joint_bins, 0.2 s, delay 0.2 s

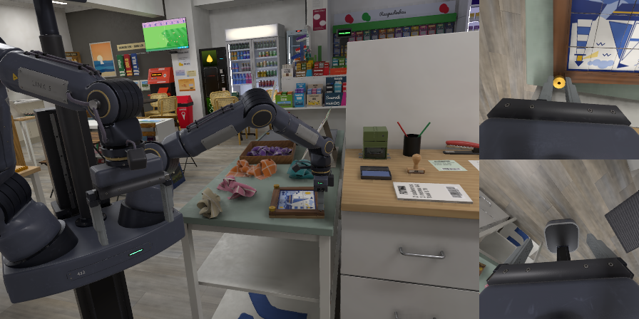R joints -47 35 -18 83 -7 74 34, 445 5 306, 0 0 -100, 0 -100 0, 110. L joints 45 52 -49 65 37 58 131, 254 716 51, 0 0 -100, -65 76 0, 22. Torso joints 558. Base. Camera 1002 -149 576, -79 55 -28, 59 81 -8

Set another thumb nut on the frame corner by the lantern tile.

128 128 128 128 128 128 128 255 129 129 128 128 128 127 128 38 128 128 128 128
